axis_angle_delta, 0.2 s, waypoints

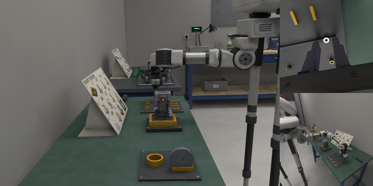R 644 -395 865, 1 1 -100, 0 -100 -1, 24. Base. Camera 666 1247 1290, 5 -97 -23, -100 -4 -4

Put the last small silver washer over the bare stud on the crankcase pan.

position: 0.1 0.1 -0.7; rotation: -0.80 0.13 -0.59 0.9; gripper: 2.1
base: 0.0 0.0 0.0
